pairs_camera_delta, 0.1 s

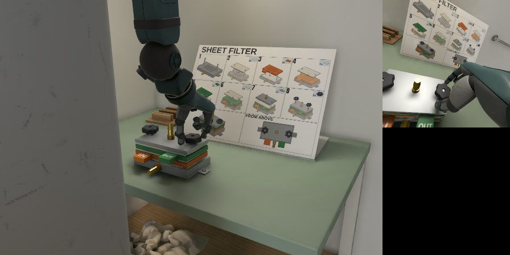R 3 20 802, -13 84 53, 84 -18 51, 32, tips 12 15 124, 15 80 126, 7 44 67. Base. Camera 361, -2 -95 -32

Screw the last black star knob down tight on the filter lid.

position x=+1 y=-3 z=-1 rotation rx=+0.0 ry=-0.1 rz=+0.0 thumb thumb_x=+2 thumb_y=-1 thumb_z=+0 index index_x=+0 index_y=-1 index_z=+0 middle middle_x=+0 middle_y=-1 middle_z=+5
